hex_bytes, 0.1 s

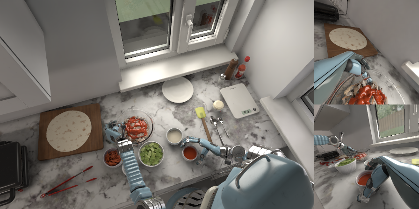R 189 1158 317, -62 61 -48, -65 -7 75, 100, tips 16 31 126, 25 147 127, 6 148 127, -11 148 122, -28 151 106. L -201 1124 475, 43 50 75, 88 -41 -24, 31, tips 16 -66 127, 25 -113 127, 6 -114 127, -11 -114 122, -28 -117 106. Camera 1194, 1 88 47, 100 -1 0

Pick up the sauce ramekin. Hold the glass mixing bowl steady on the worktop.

7F680380680080080011A80080080080080F7FF800800800800800800800800800800800800800800800BD47F48427FE8007E4800800800800800800800800800800
